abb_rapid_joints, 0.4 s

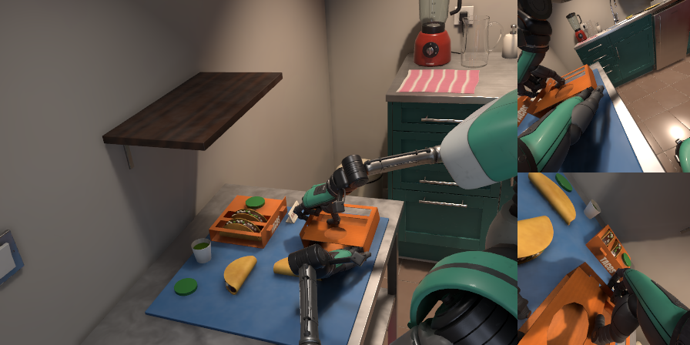R joints 87 47 -83 98 47 -63 35, 621 -169 47, 13 -23 -96, 94 35 5, 31, tips 16 15 107, 16 79 108, 6 44 75, -10 40 66, -22 39 60. L joints 49 26 -51 100 73 -65 -14, 443 -60 -11, -19 -23 -95, -36 92 -15, 30, tips 56 -104 74, 27 -143 97, 4 -154 101, -17 -145 97, -40 -123 85. Torso joints 212. Base. Camera -112 759 827, 63 -63 -46, -74 -66 -12
T_ROB_R: MoveAbsJ [86.9,46.5,-83.0,98.3,46.8,-63.2,35.0], vmax, fine, tool0;
T_ROB_R: g_MoveTo 30.9;
T_ROB_R: Set_thumb [15.6,15.5,107.0];
T_ROB_R: Set_index [15.9,79.1,107.9];
T_ROB_R: Set_middle [6.2,43.6,74.6];
T_ROB_R: Set_ring [-10.0,39.9,65.6];
T_ROB_R: Set_little [-21.7,39.4,59.7];
T_ROB_L: MoveAbsJ [49.0,26.1,-51.2,100.5,73.4,-64.7,-14.5], vmax, fine, tool0;
T_ROB_L: g_MoveTo 29.9;
T_ROB_L: Set_thumb [55.6,-103.6,74.0];
T_ROB_L: Set_index [27.0,-143.3,96.6];
T_ROB_L: Set_middle [4.0,-153.7,101.5];
T_ROB_L: Set_ring [-16.6,-145.1,97.3];
T_ROB_L: Set_little [-39.8,-122.5,84.7];
Set_torso [212.3];
Set_base [0.0,0.0,0.0];

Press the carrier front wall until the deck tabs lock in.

T_ROB_R: MoveAbsJ [87.2,45.3,-83.1,96.8,46.8,-63.5,34.5], vmax, fine, tool0;
T_ROB_R: g_MoveTo 30.3;
T_ROB_R: Set_thumb [15.9,15.3,106.3];
T_ROB_R: Set_index [15.8,78.0,107.0];
T_ROB_R: Set_middle [6.1,43.6,75.1];
T_ROB_R: Set_ring [-9.3,39.9,65.8];
T_ROB_R: Set_little [-21.3,39.5,60.0];
T_ROB_L: MoveAbsJ [49.6,25.6,-51.7,99.5,73.4,-65.8,-14.0], vmax, fine, tool0;
T_ROB_L: g_MoveTo 29.7;
T_ROB_L: Set_index [26.9,-143.4,96.4];
T_ROB_L: Set_middle [3.9,-153.5,101.8];
T_ROB_L: Set_ring [-19.4,-137.1,105.3];
T_ROB_L: Set_little [-39.9,-121.9,85.1];
